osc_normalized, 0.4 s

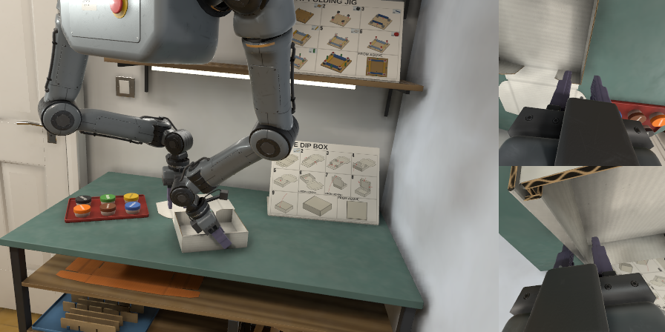R 298 -10 34, 50 -36 -79, 58 82 -1, 34. L 277 179 98, 1 0 -100, -82 58 0, 36. Base. Camera -521 -678 603, 77 56 -30, 61 -79 8

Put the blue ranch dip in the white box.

[-0.002, 0.005, 0.204, 0.228, 0.307, 0.003, 0.28, 0.000, 0.000, 0.000, 0.000, 0.000, 0.000, 0.24, 0.000, 0.000, 0.000]
